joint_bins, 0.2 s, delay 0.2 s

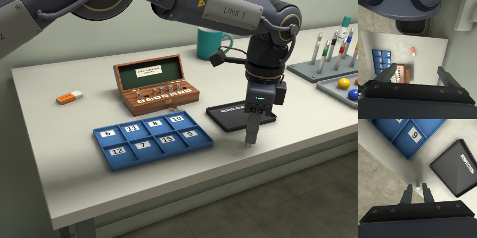R joints -2 64 -11 42 -11 74 41, 665 -238 36, 0 0 -100, 65 76 0, 26. L joints 85 -35 84 94 15 90 -2, 357 124 305, 0 0 -100, 0 100 0, 110. Torso joints 502. Camera 253 -670 416, 42 74 -53, 89 -46 5

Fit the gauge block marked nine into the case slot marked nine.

128 128 128 128 128 128 128 0 128 128 128 128 128 128 128 255 128
